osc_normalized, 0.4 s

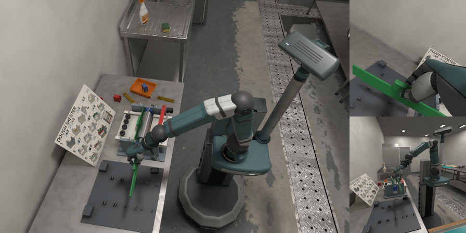R 237 -496 278, 26 -2 -97, -3 -100 1, 0, tips 15 36 124, 16 58 126, 6 45 63. Base. Camera 689 -273 1305, -59 -5 -80, -12 99 2

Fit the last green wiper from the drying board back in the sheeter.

[0.000, 0.000, 0.000, 0.000, 0.000, 0.000, 1.00, 0.000, 0.000, 0.000, 0.000, 0.000, 0.000, 0.000, 0.000, 0.000, -0.164, 0.000, 0.000]
